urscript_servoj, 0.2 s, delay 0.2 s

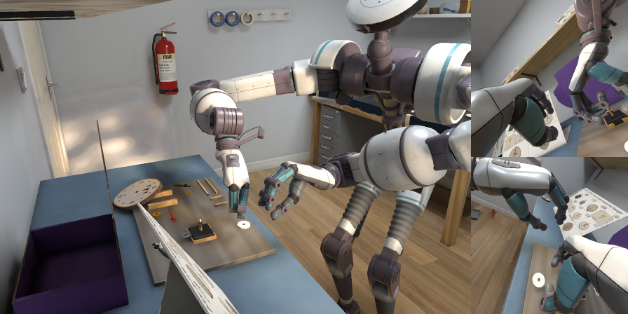R joints 104 52 -79 115 71 -57 15, 691 -89 57, 0 0 -100, 65 76 0, 23, tips 24 28 133, 25 89 135, 8 54 93. L joints -52 143 53 132 -20 -91 117, 702 37 126, 81 -10 -58, -57 8 -82, 31, tips 21 -32 153, 30 -83 155, 6 -84 154. Torso joints 386. Base. Camera 1281 524 551, -64 -67 -37, -72 70 -2
servoj([1.8231, 0.9023, -1.3703, 2.0089, 1.2418, -0.9900, 0.2623]) # right
rq_move(205) # right
set_thumb([0.024, 0.028, 0.133]) # right
set_index([0.025, 0.089, 0.135]) # right
set_middle([0.008, 0.054, 0.093]) # right
servoj([-0.9106, 2.4947, 0.9297, 2.3095, -0.3527, -1.5962, 2.0378]) # left
rq_move(189) # left
set_thumb([0.021, -0.032, 0.153]) # left
set_index([0.030, -0.083, 0.155]) # left
set_middle([0.006, -0.084, 0.154]) # left
set_torso([0.386])
set_base([0.000, 0.000, 0.0000])

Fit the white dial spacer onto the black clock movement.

servoj([1.7894, 0.8930, -1.3799, 2.0072, 1.1992, -0.9696, 0.2754]) # right
rq_move(206) # right
set_thumb([0.024, 0.027, 0.133]) # right
set_index([0.030, -0.083, 0.154]) # left
set_middle([0.006, -0.084, 0.155]) # left
set_base([0.000, 0.000, -0.0003])
